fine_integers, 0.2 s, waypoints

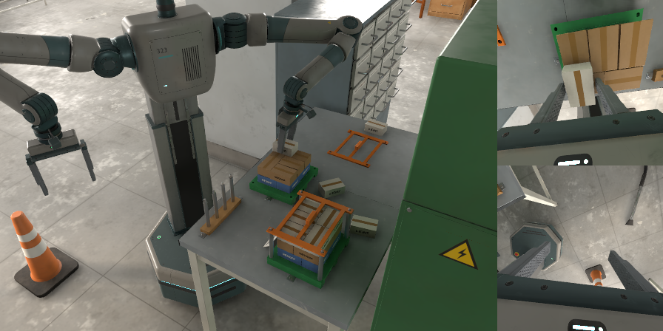R 382 -465 283, 0 0 -100, 0 -100 0, 128. L 336 314 133, -13 -8 -99, 52 -86 0, 66. Base. Camera 1507 -358 1070, -73 32 -61, 43 90 -4
38185,-46505,28275,-31395,-11,34,12800,33631,31420,13283,29807,8280,-2339,6595,0,0,0

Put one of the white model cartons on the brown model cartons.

38181,-46489,28288,-31398,-11,20,12800,33634,31442,13419,29814,8285,-2307,6587,-5,10,-4
